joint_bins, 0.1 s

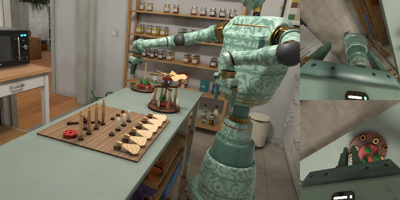R joints 60 59 -59 52 91 -86 77, 499 -611 127, 10 -18 -98, -87 -50 0, 12. L joints 86 45 -107 134 99 -93 119, 298 163 160, -1 0 -100, 0 -100 0, 110. Torso joints 418. Base. Camera 1122 1088 504, -40 -87 -30, -92 39 10

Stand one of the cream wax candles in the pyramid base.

123 128 129 120 128 135 125 24 128 128 128 128 128 128 128 255 128 128 128 128
